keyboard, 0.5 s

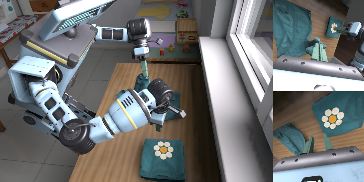R 56 661 588, 2 99 17, -34 16 -93, 32. L 7 546 793, 11 88 -46, -17 -44 -88, 2. Base. Camera 798, -4 63 78, 100 6 0

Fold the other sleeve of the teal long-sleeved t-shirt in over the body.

L> d2 f1 w15 j1 x2
